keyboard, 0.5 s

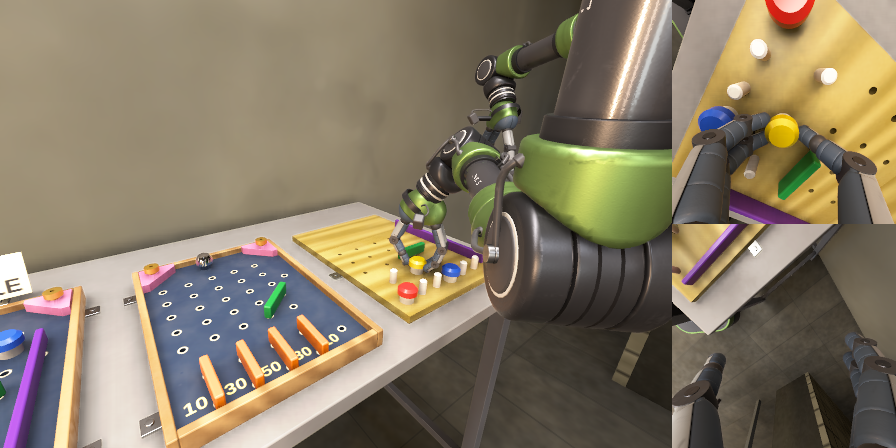R 421 151 837, 0 100 0, -5 0 100, 126, tips 0 -75 146, 12 74 147, -12 74 147. L 170 309 586, 0 100 0, -91 0 42, 27, tips 0 22 145, 12 -23 147, -12 -22 147. Base. Camera 336, 0 36 93, 100 0 0

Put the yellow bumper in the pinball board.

L> a1 r18 x16 thumb 0 -2 -1 index 0 3 0 middle 0 2 -1
